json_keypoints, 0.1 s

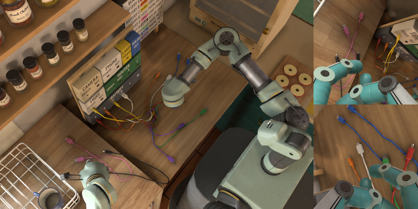R 517 -174 132, 35 -54 -77, -41 65 -64, 20, tips 0 28 100, 12 7 147, -12 7 147. L 485 340 298, 58 -27 -77, 70 -32 64, 20, tips 0 -28 100, 12 -7 146, -11 -7 146. Base. Camera 148 435 1333, 27 -36 -89, -77 -64 2
{"right": {"points": [475.8, -109.1, 224.0, 525.6, -187.1, 145.0, 508.9, -160.9, 119.0], "thumb": [0.0, 27.6, 99.9], "index": [11.8, 6.7, 146.6], "middle": [-11.7, 6.6, 146.6]}, "left": {"points": [415.3, 372.3, 389.7, 499.5, 333.8, 310.8, 471.4, 346.5, 284.9], "thumb": [0.0, -27.8, 100.4], "index": [11.6, -6.9, 146.5], "middle": [-11.4, -6.6, 146.3]}, "base": [0.0, 0.0, 0.000]}

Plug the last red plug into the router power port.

{"right": {"points": [489.5, -95.5, 211.7, 521.4, -182.5, 132.8, 510.7, -153.3, 106.7], "thumb": [0.0, 27.7, 100.9], "index": [11.7, 6.8, 146.7], "middle": [-12.4, 5.9, 146.6]}, "left": {"points": [415.2, 372.4, 389.6, 499.5, 333.9, 310.6, 471.2, 346.7, 284.6], "thumb": [0.0, -28.4, 101.5], "index": [12.5, -7.6, 145.9], "middle": [-11.0, -6.6, 146.4]}, "base": [0.1, 0.0, 0.000]}
